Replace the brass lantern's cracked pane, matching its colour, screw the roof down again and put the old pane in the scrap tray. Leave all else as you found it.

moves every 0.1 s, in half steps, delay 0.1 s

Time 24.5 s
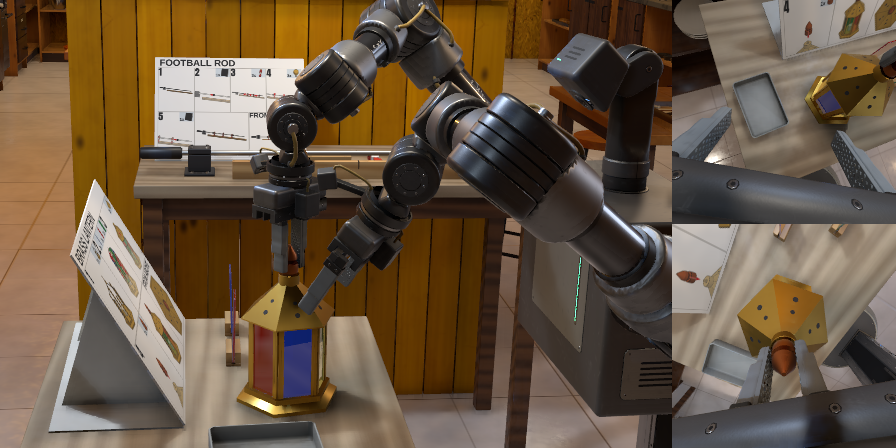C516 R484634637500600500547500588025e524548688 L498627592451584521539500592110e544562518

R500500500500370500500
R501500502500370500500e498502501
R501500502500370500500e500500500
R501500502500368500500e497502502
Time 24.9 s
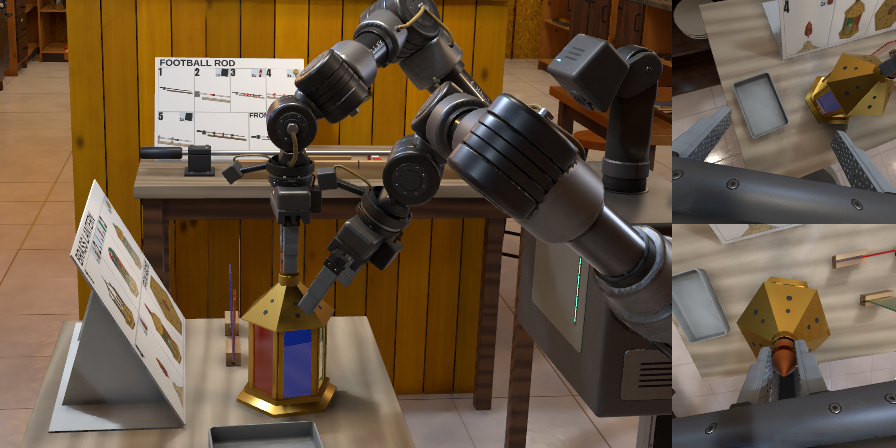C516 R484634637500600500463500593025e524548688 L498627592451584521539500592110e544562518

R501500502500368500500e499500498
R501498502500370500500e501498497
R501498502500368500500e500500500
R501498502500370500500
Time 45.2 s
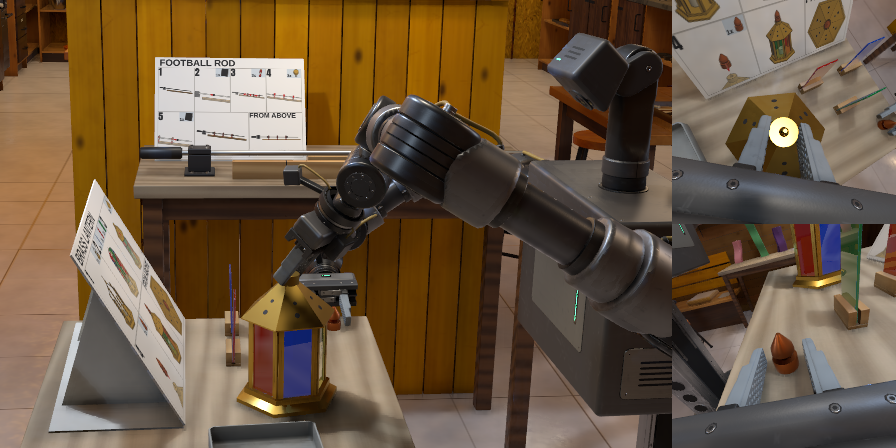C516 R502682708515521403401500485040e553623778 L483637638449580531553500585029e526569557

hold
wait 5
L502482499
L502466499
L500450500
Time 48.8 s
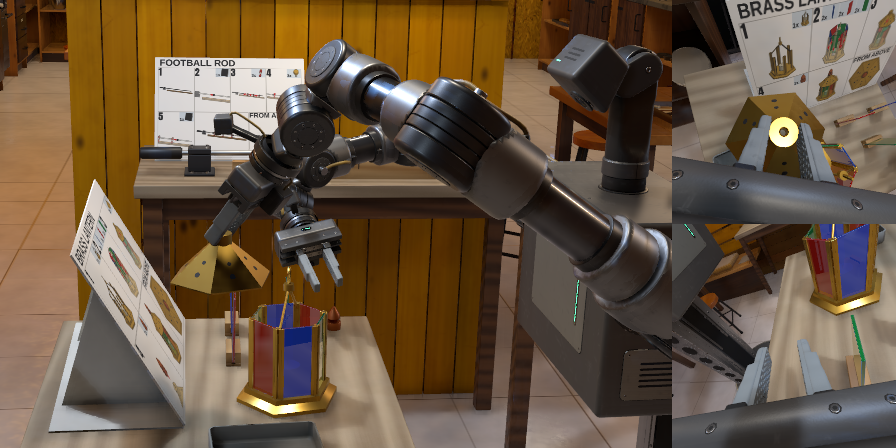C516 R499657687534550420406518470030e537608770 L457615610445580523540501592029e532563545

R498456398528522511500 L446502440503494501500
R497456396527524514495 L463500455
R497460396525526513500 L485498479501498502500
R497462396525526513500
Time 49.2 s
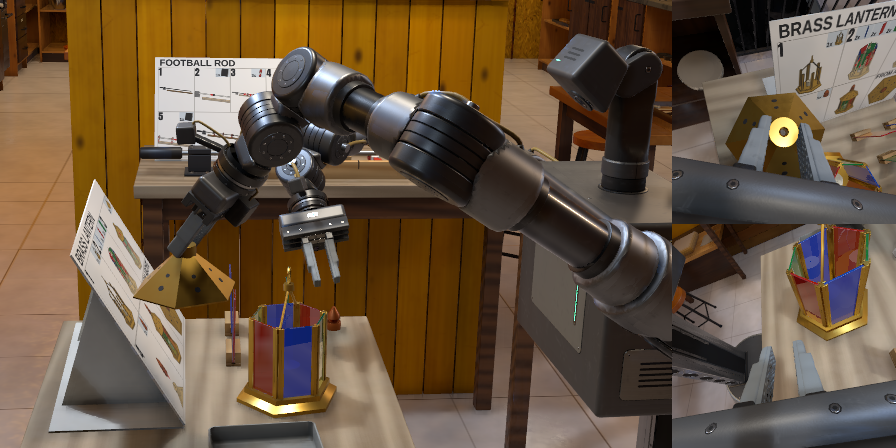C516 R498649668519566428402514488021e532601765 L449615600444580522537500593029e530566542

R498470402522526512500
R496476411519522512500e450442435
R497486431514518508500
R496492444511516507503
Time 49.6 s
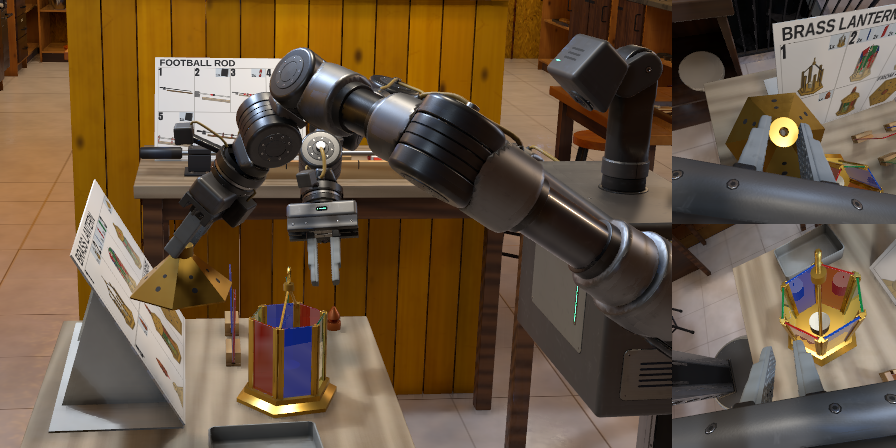C516 R497644651504576436400508504021e522591753 L448615600444580522537500593029e530566542

R496498437514518508500
R494500422517520508496
R495504423517518508500
R496504441511514507500
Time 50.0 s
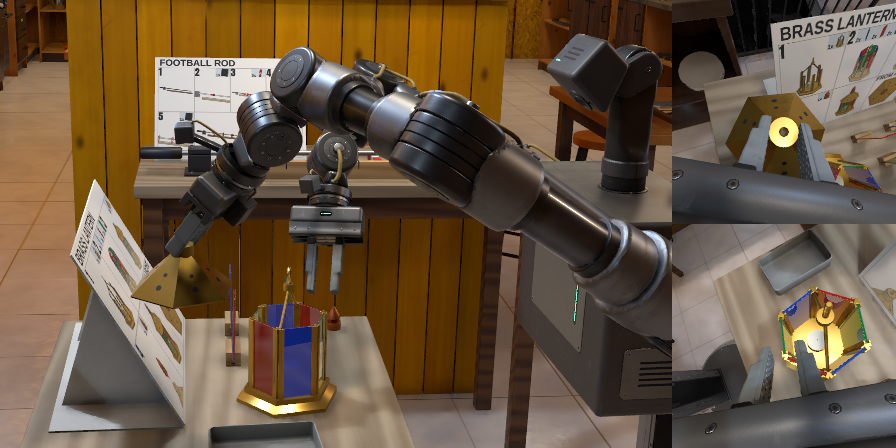C516 R496644637493583444401502516020e514583738 L448615601444580522537500593029e530566542

R500502469506510506500
R502500492501504502500
hold
hold
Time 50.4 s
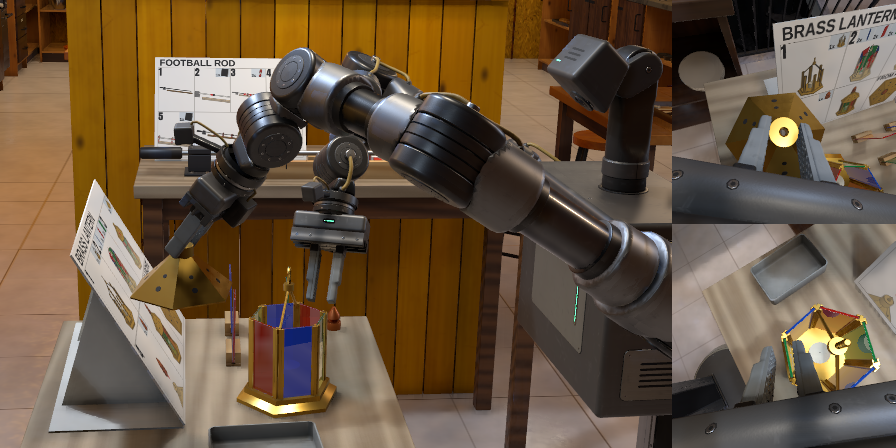C516 R496645634489584447402500520020e512580732 L449615601444580522537500593029e530566542

R499500498
hold
hold
hold
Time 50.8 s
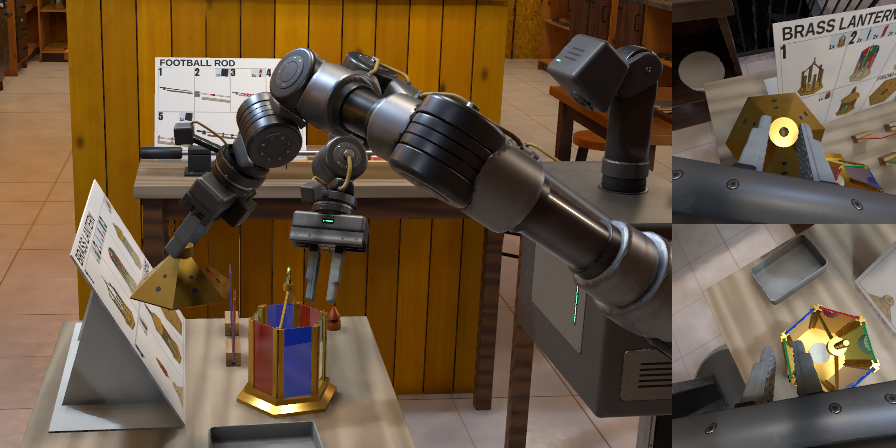C516 R496645633489584447402500520020e511580732 L448615600444580522537500593029e531566542

hold
hold
R500516500500500500503e498502497
R500532500500500500495
R500544500
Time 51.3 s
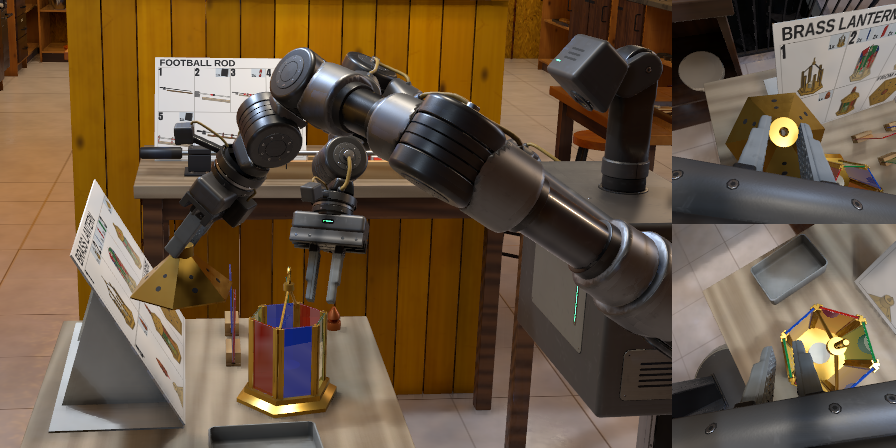C516 R496647633489584447402500520020e511581732 L449615600444580522537500593029e530566542

R500544500
R500536500
R503526501
R502514499
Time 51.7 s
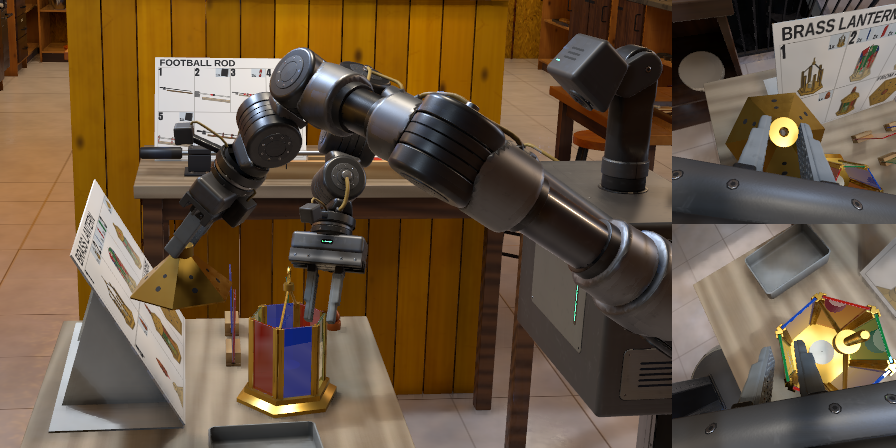C516 R496654633489584446402500520023e509586731 L448615601444580522537500593029e530566542

hold
R500500500
R500498500500500500485
hold
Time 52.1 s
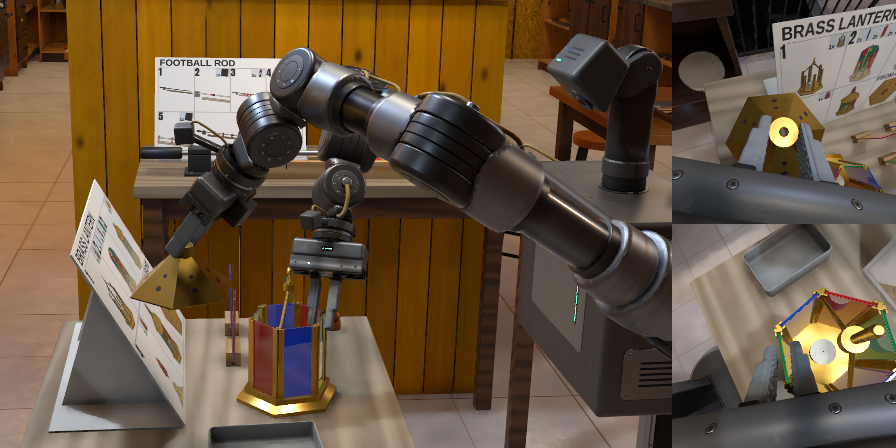C516 R496656633489584446402500520008e508586731 L448615600444580522537500593029e530566542

hold
hold
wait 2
R500480500
R500458500
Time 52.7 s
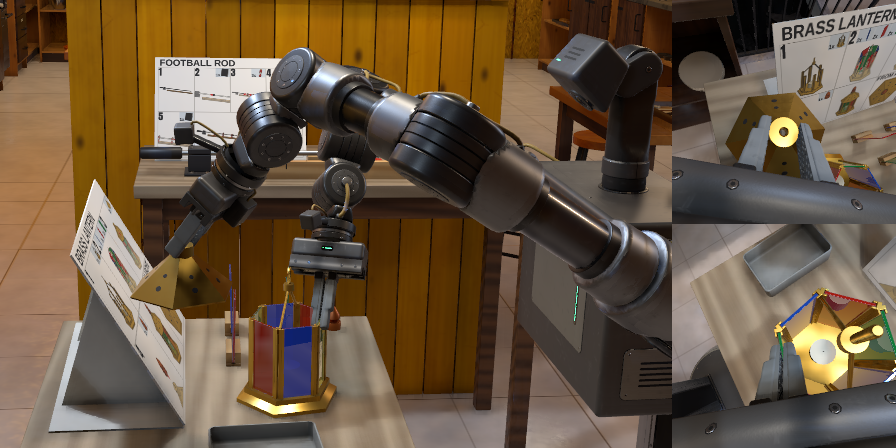C516 R496655633489584446402500520002e509586731 L448615601444580522537500593029e530566542

R500438500
R500428500
R500424500e525452503
R500424500
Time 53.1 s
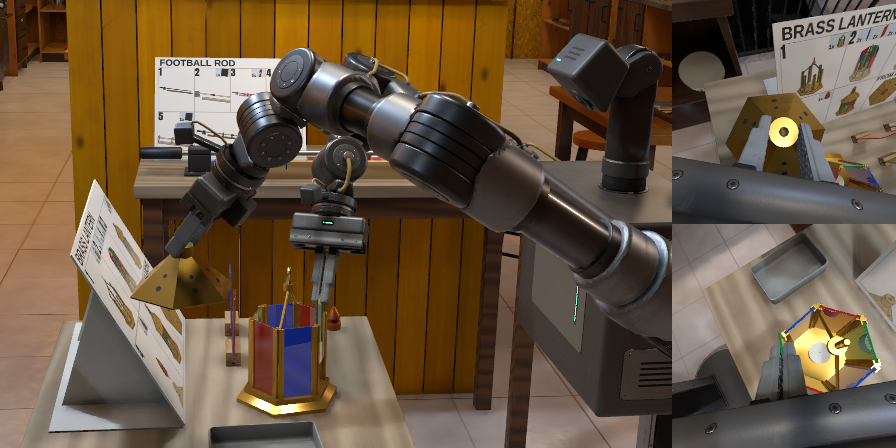C516 R496642633489584446402500520002e512578732 L448615601444580522537500593029e530566542

R500424500
R500426500
R500436500
R502452499
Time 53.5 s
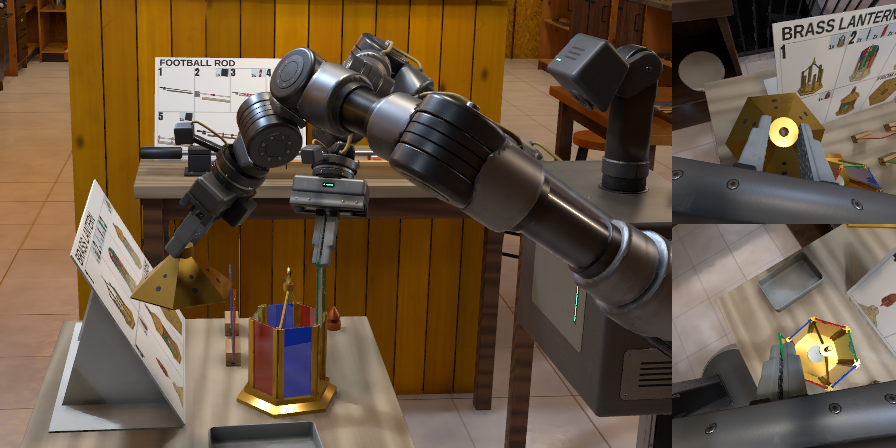C516 R496628633489584446402500520002e517571732 L448615601444580522537500593029e530566542

R500474500
hold
R500498500
hold
hold
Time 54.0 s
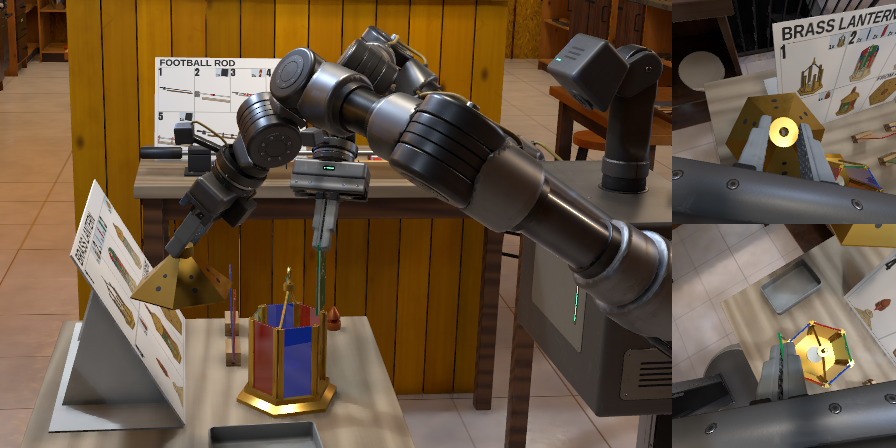C516 R496625633489584447402500520002e518569732 L448615601444580522537500593029e530566542

R497494483500496512500
R490490466499492522500
R487490449497490530500
R485490446497490533500e495480461
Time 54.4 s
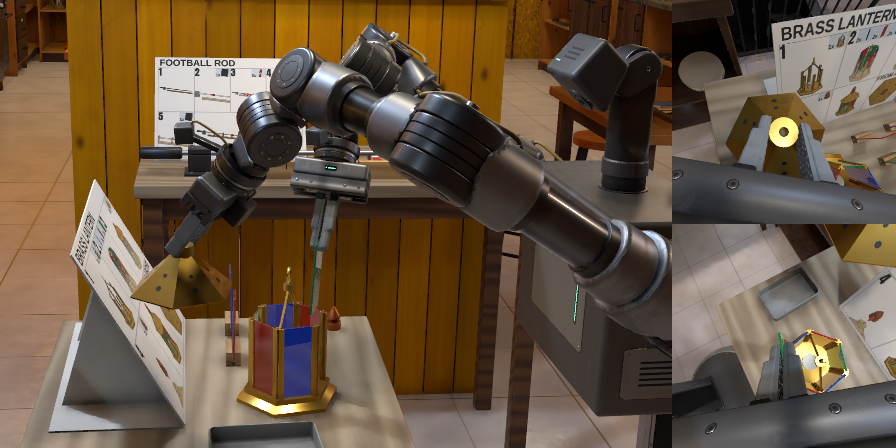C516 R494623628482582446402489516002e517567728 L448615601444580522537500593029e530566542

R485494450496490531500e493484462
R486498455496490528500e493488462
R487508449496488528500
R485520441498486532500
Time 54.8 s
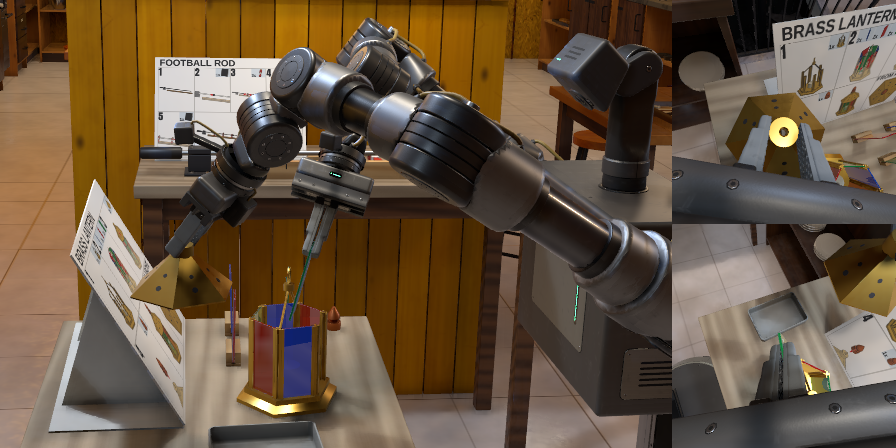C516 R491623619470576442405470510002e515565720 L449615601444580522537500593029e530566542

R483536435499486536500
R484552432499486536500
R484566432499486536500
R482578433502484537500
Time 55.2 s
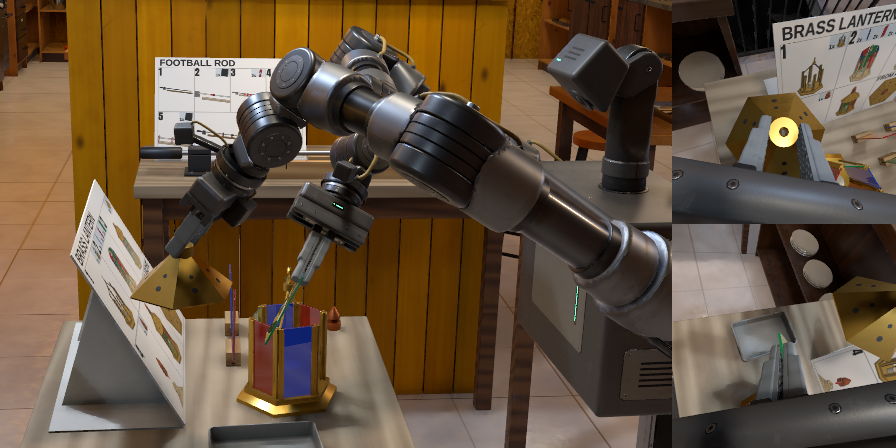C516 R488632606459568439414449501002e508570708 L448615600444580522537500593029e530566542

R483584435502486537500e457558420
R485586434503486536500e461564418
R488584435502488534500e463572422
R488580439504490533500e466582430
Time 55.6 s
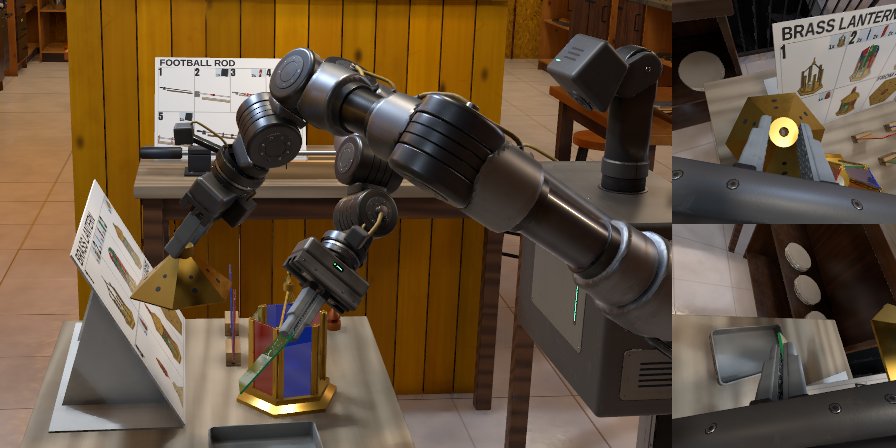C516 R485648593450558436429430492002e500582692 L448615600444580522537500593029e530566542

R490566454503492527500e477568444
R494546468500496519500
R498522485499498510500
R501508494
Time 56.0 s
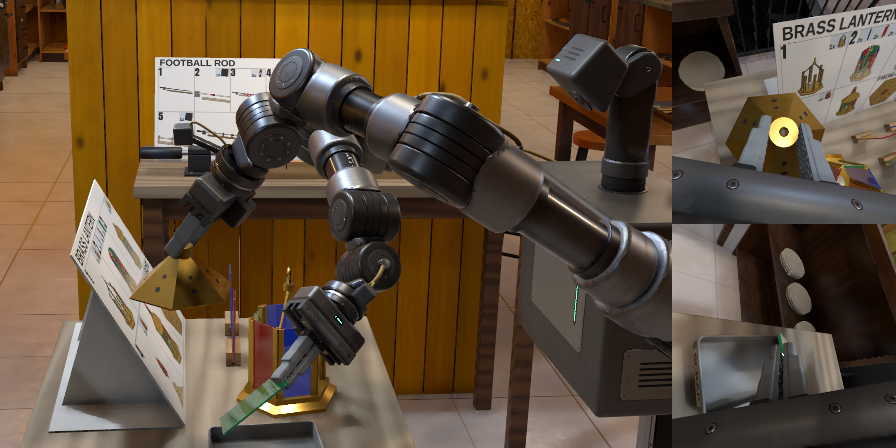C516 R483658586445552434439421489002e497592684 L448615600444580522537500593029e530566542

hold
hold
hold
R499518506
R497536511
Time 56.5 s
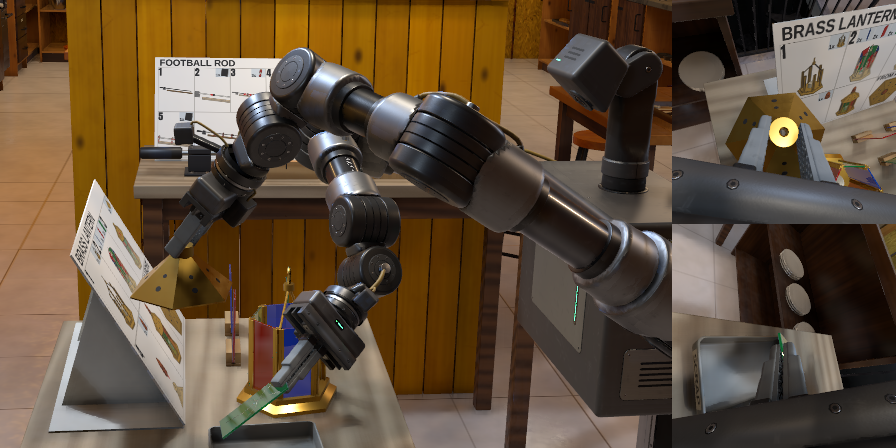C516 R483659586445552434439421489002e497593684 L448615600444580522537500593029e530566542

R499550513
R500546507
R501538502
R502526499500500500516
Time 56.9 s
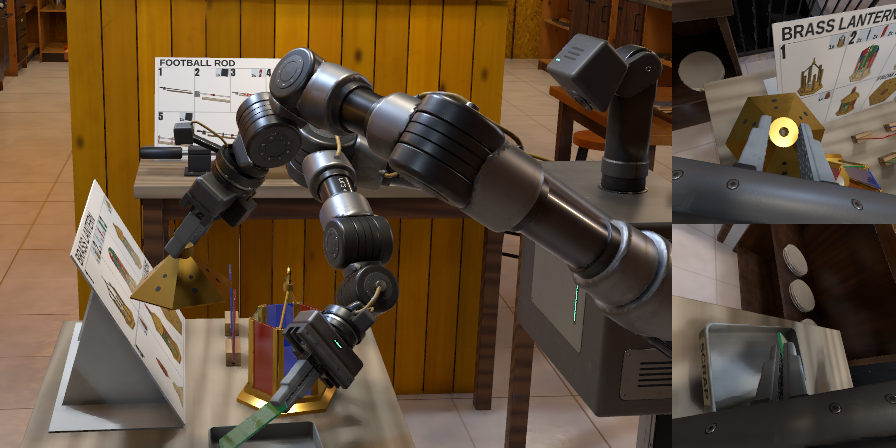C516 R483668587445552434439421489002e495601686 L448615601444580522537500593029e530566542

hold
hold
R500500500
hold
